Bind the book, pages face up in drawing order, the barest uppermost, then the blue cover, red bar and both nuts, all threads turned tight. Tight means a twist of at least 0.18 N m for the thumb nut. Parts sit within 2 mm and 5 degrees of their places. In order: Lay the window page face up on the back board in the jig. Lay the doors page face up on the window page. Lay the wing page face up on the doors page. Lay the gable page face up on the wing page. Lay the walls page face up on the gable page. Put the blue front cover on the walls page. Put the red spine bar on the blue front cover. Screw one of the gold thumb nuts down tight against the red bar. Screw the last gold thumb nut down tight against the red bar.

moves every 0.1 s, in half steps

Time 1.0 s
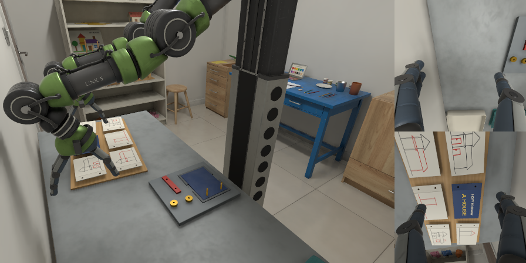C527 R386610480500600500412500453126t500425646i512574647m488574647e442523510 L430599375500600500588500547126t500575645i512426647m488426647e486511406

R504498502 L506496504
B499497502
B497490506
B494479512
L504494508 B491467519
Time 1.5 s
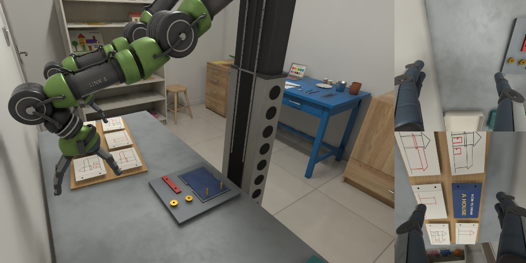C527 R385610481500600501413500451126t500425646i512574647m488574647e441523512 L432599377500600501587499549126t500575645i512426647m488426647e486511409

B488457525
B486448529
B484442533
B483437536
B482434538
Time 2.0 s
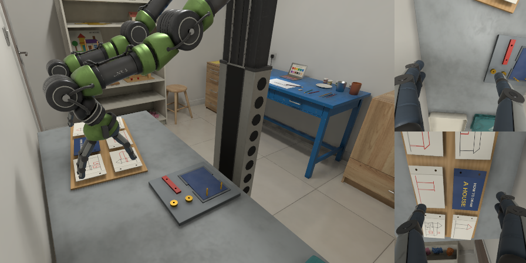C527 R381610493500600500419500441126t500425646i512574647m488574647e434523528 L440599395500600500581500559126t500575645i512426647m488426647e490511430

B483432539
B483433539
B483436537
B484440534
B486446531
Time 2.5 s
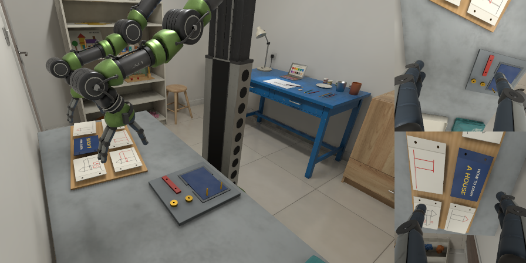C527 R374610505500600500427500431126t500425646i512574647m488574647e422523546 L445599415500600500573500569126t500575645i512426647m488426647e490511457

R504496500 B488454527
B489464522
B492474515
B495485509
hold
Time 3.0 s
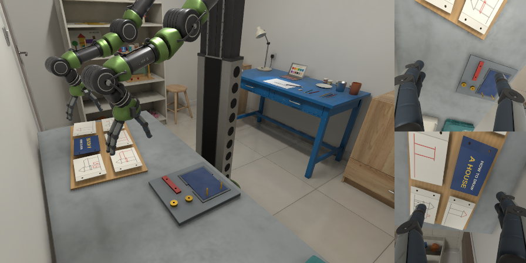C527 R371610509500600500432500427126t500425646i512574647m488574647e415523555 L447599425500600500568500573126t500575645i512426647m488426647e490511471

hold
hold
hold
hold
hold
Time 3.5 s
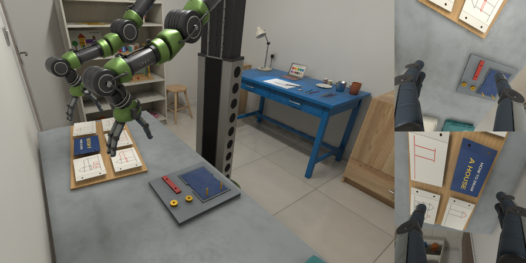C527 R372610508500600500432500427126t500425646i512574647m488574647e415523555 L448599424500600500568500573126t500575645i512426647m488426647e490511471

hold
hold
hold
hold
R502500496492494500500t500505500i500495500m500495500 L516500489498496502500t500495500i500505500m500505500
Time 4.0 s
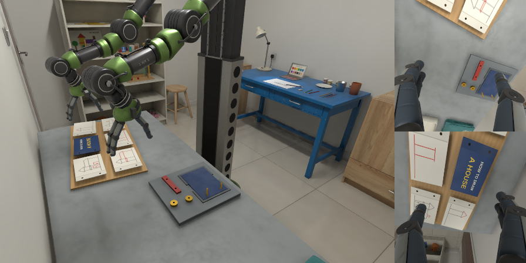C527 R372610509500600500432500427126t500425646i512574647m488574647e415523555 L448599424500600500568500573126t500575645i512426647m488426647e490511471

R500502490484486501500 L529500475494492504500
R495502482472474501500i500498500m500498500 L548500450488486509500i500503500m500503500
R495498472464464504500t500506502i500496501m500496501 L563498433483482513500t500494502i500505501m500505501
R497498470456454506500t500500499i500501500m500501500 L584496414479476517500t500499500i500501500m500501500
R501498472452446506500t500506501i500495501m500495501 L602496407477472517500
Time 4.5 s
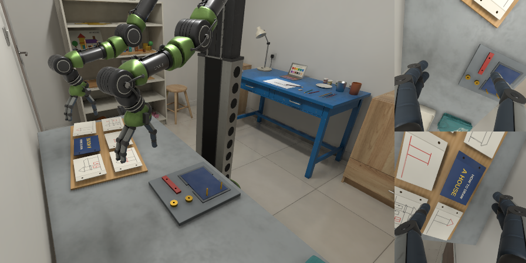C527 R370610503501598479449482416119t500432646i512568647m488568647e419528560 L458599411493599491559512580118t500568646i512433647m488433647e499518471

R507498480452438508500t500510502i500491502m500491502 L618498408475470517500
R514498489454434508500t500498499i500500499m500500499 L628498416475468515500
R522498499458432510500 L637498429475468513500
R526498509463430512500 L641496439477468511500
R531498519467428514500i500503499m500503499 L646498453476470509500
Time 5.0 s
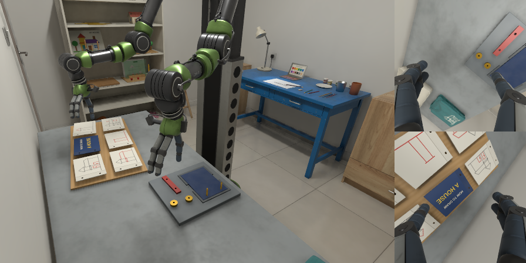C527 R374610501512588453492454412119t500431645i512568647m488568647e426537570 L485599395488595472538530587120t500569646i512432647m488432647e517529474

R533500526471426515500 L648498463478470507500
R536500536475426517500 L653498475478470505500
R536500542477426521500 L653496485480468505500
R536498550481426523500 L654492495478468503500
R537498556485424525500 L654486501478468503500
